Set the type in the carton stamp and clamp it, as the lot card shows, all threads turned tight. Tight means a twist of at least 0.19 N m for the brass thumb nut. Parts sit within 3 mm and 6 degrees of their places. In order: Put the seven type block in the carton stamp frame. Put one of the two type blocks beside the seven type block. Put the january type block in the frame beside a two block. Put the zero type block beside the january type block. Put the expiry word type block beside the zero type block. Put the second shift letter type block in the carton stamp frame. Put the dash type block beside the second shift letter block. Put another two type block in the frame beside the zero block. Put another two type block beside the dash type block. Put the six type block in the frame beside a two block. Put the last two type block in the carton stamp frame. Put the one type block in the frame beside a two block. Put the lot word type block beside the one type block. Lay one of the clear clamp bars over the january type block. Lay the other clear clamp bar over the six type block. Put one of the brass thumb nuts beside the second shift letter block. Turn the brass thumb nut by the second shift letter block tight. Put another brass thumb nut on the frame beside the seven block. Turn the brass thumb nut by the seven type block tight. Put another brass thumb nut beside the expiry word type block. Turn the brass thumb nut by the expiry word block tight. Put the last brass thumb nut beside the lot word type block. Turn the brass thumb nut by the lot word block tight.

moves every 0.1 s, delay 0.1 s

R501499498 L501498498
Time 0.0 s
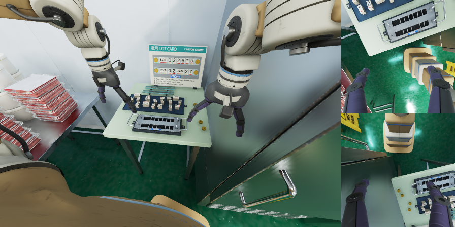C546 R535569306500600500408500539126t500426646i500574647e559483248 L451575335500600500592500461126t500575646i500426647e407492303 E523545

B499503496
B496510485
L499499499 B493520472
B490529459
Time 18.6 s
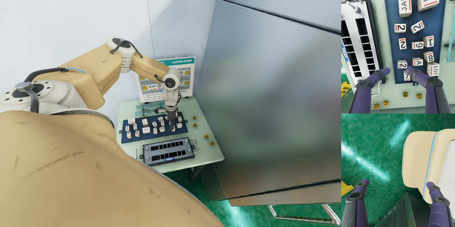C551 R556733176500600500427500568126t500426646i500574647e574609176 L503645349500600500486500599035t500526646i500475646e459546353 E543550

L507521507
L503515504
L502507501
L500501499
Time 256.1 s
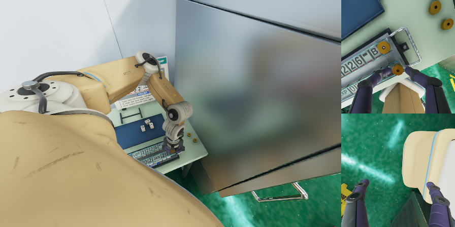C551 R556732176500600500427500568126t500426646i500574647e575608175 L505653310500600500600500501030t500523646i500477647e478555347 E543550

L499499500500441500500
L499499499500442500500e498504499
L499499499500442500500
L499499499500440500500
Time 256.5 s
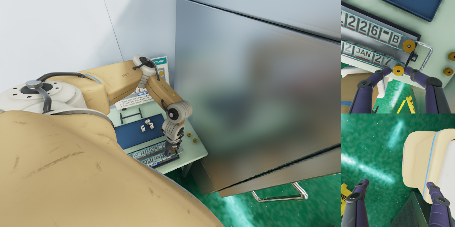C551 R556732176500600500427500568126t500426646i500574647e575608175 L506653310500600500562500578030t500523646i500477647e476558347 E543550

L499499499500442500500
L499499499500442500500e502500499
L500499500500443500500e505494500
L500498500500441500500
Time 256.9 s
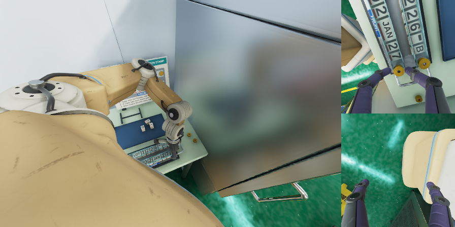C551 R555732176500600500427500568126t500426646i500574647e575608175 L505653310500600500478500598030t500523646i500477647e475560347 E543550

L499498499500442500500
L499499499500440500500e502498500
L499499500500440500500
L500499500500441500500t500496501i500506500
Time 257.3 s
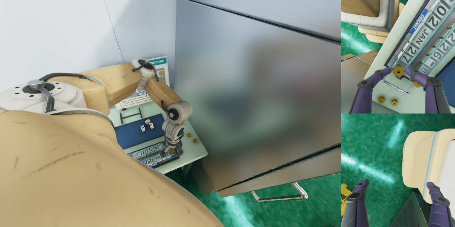C551 R556732176500600500427500568126t500426646i500574647e575608175 L506653310500600500410500544030t500523646i500477647e475560347 E543550

L499499499500441500500e497506499
L499499499500445500500t500496500
L499499499500466500500t500497499i500504499
L499499500500487500500t500494497i500510496
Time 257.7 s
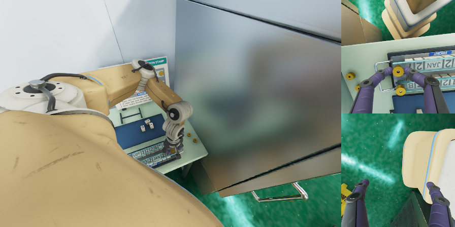C551 R555732176500600500427500568126t500426646i500574647e575608175 L506653310500600500411500455023t500520646i500481647e474562346 E543550

Lt500490496i500516493
Lt500490496i500517493
L499498499500505500500t500488495i500519492
L499498499500525500500t500481492i500528487
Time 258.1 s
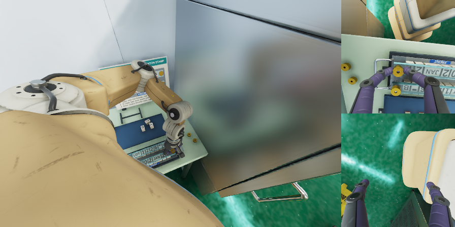C551 R555732176500600500427500568126t500426646i500574647e575608175 L506653310500600500413500450020t500519645i500482646e474562346 E543550

L499498499500547500500t500480491i500530485e504493501
L499498499500556500500t500480491i500530485
L499498499500558500500
L499498500500558500500t500481492i500528486e504493501
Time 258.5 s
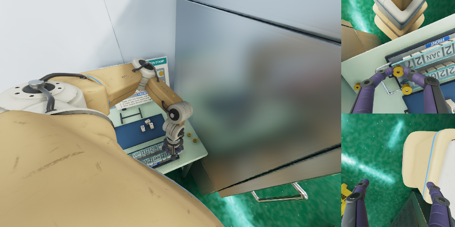C551 R555732176500600500427500568126t500426646i500574647e575608175 L505653310500600500402500518019t500518645i500483646e475560346 E543550

L500498500500559500500
L500498499500558500500e505492501
L500498499500558500500i500527487
L500498499500559500500
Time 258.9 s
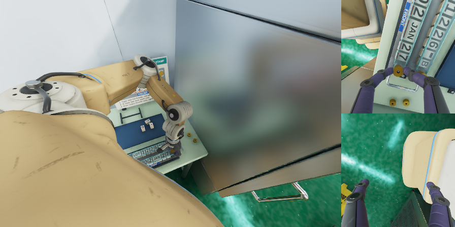C551 R556732176500600500427500568126t500426646i500574647e575608175 L505653310500600500452500588019t500518645i500483646e478557347 E543550

L500498499500558500500e505491501
L500498499500558500500t500482493i500526488
L501498498500560500500
L501498498500559500500
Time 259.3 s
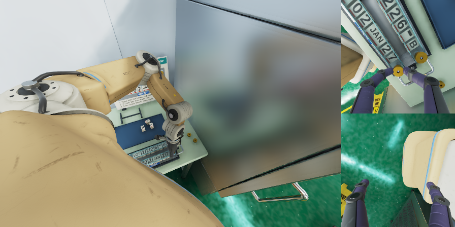C551 R556732176500600500427500568126t500426646i500574647e575608175 L505653310500600500527500596019t500518645i500483646e479554347 E543550

L500498498500559500500e506491500
L500498498500559500500t500483493i500524489
L500498498499559500500
L500498498499559500500t500484493i500523489
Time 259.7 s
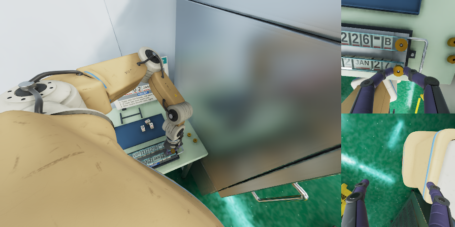C551 R556732176500600500427500568126t500426646i500574647e575608175 L505653310500600501592500539019t500518646i500483646e482551346 E543550

L500498498500559500500i500523490e501499500
L500498497500559500500
L499498497500560500500e500499501
L499498498500558500500e498501501
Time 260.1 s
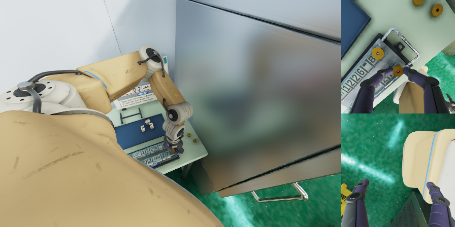C551 R555732176500600500427500568126t500426646i500574647e575608175 L506653310500600500588500452019t500518645i500483646e482550346 E543550

L499498498500559500500
L499498498500559500500
L499498498499558500500t500489496i500519492e498500501
L499498498499558500500t500496499i500507498
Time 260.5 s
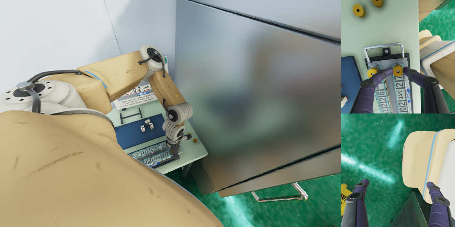C551 R555732176500600500427500568126t500426646i500574647e575608175 L506653310500600501518501402019t500518645i500482646e483550346 E543550

L499498498500551500500t500501500i500499500
L499498498500509500500t500503500i500497500
L499499499500465500500t500504500i500497500
L499499500500445500500
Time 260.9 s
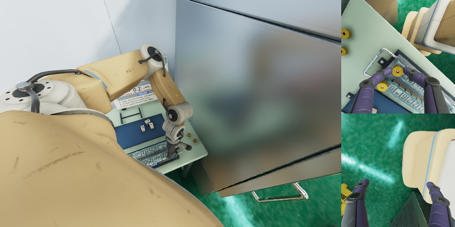C551 R555732176500600500427500568126t500426646i500574647e575608175 L506653310500600500463500407023t500519645i500479647e483549346 E543550

L499499500500440500500t500501500i500500499
L499499500500441500500i500499500
L499499500500442500500i500499500
L499499499500440500500t500501500i500499500
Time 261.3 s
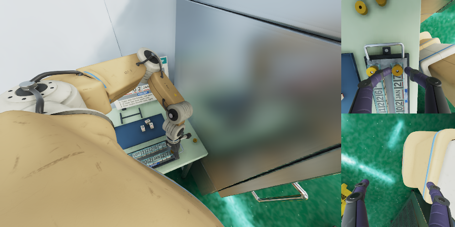C551 R555732176500600500427500568126t500426646i500574647e575608175 L506653310500600500545500411028t500522646i500478647e480553347 E543550

L499499499500442500500e498504499
L499499500501442500500
L500499500501441500500
L499499499500441500500
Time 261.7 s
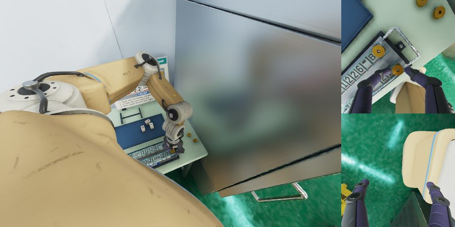C551 R556732176500600500427500568126t500426646i500574647e575608175 L506653310500600500598500479029t500523646i500477647e478556347 E543550

L499499499500442500500t500501501
L499499499500443500500
L499499499500441500500
L499499499500441500500e498503500
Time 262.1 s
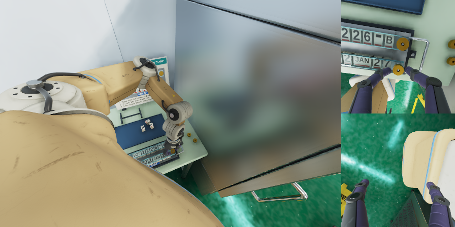C551 R555732176500600500427500568126t500426646i500574647e575608175 L506653310500600500578500563030t500524646i500477647e476559347 E543550

L499499499500442500500e502498500
L500499500500442500500e503496500
L500499500500441500500
L499499499500441500500
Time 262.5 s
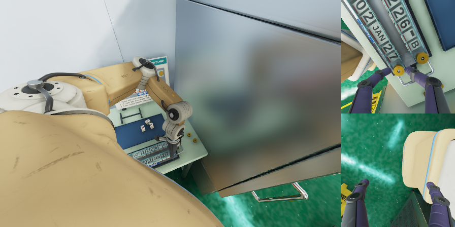C551 R556732176500600500427500568126t500426646i500574647e575608175 L506653310500600500500500600030t500524646i500477647e476559347 E543550

L499499499500440500500e501499500
L499499500500443500500
L499498499500441500500e500500500
L499499499500441500500e501499500
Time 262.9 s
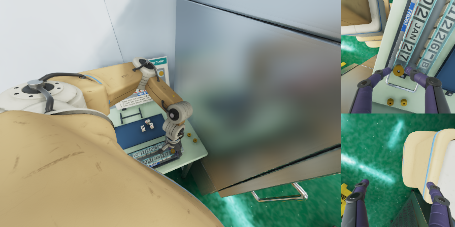C551 R556732176500600500427500568126t500426646i500574647e575608175 L506653310500600500422500563030t500524646i500477647e475560347 E543550

L500499500500441500500t500493500i500506500e502497500
L499498500500442500500t500496499i500505499
L499498499500445500500t500487495i500519493
L499499499500465500500t500499500i500502500
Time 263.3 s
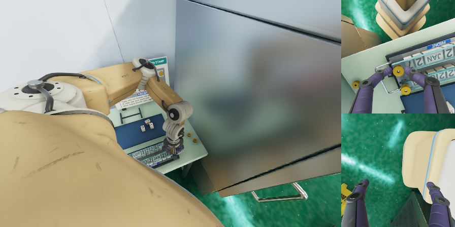C551 R555732176500600500427500568126t500426646i500574647e575608175 L505653310500600500402500480023t500520647i500480647e475560347 E543550

L499499499500488500500t500489496i500516494
Lt500479491i500531485
Lt500471485i500541476
L498499500501504500500t500471485i500541475e502497501
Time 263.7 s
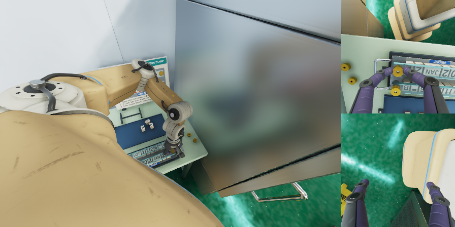C551 R555732176500600500427500568126t500426646i500574647e575608175 L506653310500600500413500450019t500518645i500482646e474561346 E543550

L498499501501521500500t500471484i500542474e504494501
L499499500500540500500
L499499500500549500500
L499499501500550500500
